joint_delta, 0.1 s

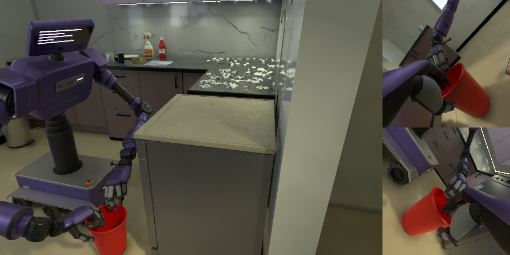R joints 1 46 -1 96 106 -62 -113, 564 -471 255, 35 28 -89, 0 95 30, 56, tips 26 41 218, 41 123 220, 11 123 219, -17 71 116, -37 68 104. L joints 64 14 -97 89 28 -12 7, 567 -250 252, 20 -41 -89, 0 91 -42, 56, tips 26 -41 218, 41 -123 219, 11 -123 219, -17 -70 116, -37 -68 105. Torso joints 130. Camera 1383 -1312 1347, -26 87 -42, 96 27 -2

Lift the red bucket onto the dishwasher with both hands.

R506489491482491503487500t500500500i500500499m501500500r500500500l500500499 L486493501476492515494500t499501500i500499500m500499500r500500500l500500500
